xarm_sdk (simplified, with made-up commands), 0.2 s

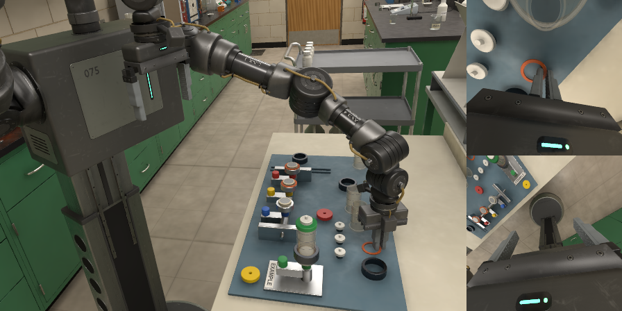R 314 -33 496, 0 0 -100, 0 -100 0, 110. L 633 341 20, 0 0 -100, 71 71 0, 7. Camera 873 -485 738, -58 67 -46, 78 62 -9
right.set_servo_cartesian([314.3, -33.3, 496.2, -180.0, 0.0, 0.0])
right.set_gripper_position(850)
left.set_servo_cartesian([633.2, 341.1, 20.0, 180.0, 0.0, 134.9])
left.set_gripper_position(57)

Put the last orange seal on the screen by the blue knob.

right.set_servo_cartesian([314.8, -32.9, 496.1, -180.0, 0.0, 0.1])
left.set_servo_cartesian([631.1, 340.8, 29.3, 180.0, 0.1, 134.9])
left.set_gripper_position(0)
